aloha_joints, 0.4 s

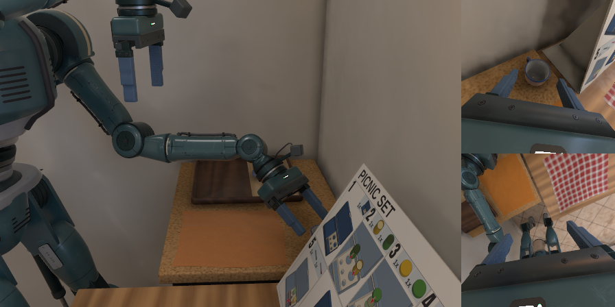R joints 115 28 -88 99 -65 100 -107, 407 -81 381, 0 0 -100, 0 -100 0, 110. L joints 41 -14 6 53 14 -49 142, 705 52 66, 68 -40 -61, -51 -86 -1, 79. Torso joints 430. Camera 719 -799 549, -20 91 -36, 98 21 -2
[0.715, -0.239, 0.107, 0.932, 0.249, -0.848, 2.477, 0.72, 2.013, 0.489, -1.531, 1.722, -1.143, 1.749, -1.862, 1.00, 0.430]

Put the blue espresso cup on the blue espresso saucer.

[0.889, -0.222, 0.133, 0.531, 0.315, -0.622, 2.399, 0.72, 2.013, 0.489, -1.531, 1.722, -1.143, 1.749, -1.862, 1.00, 0.430]
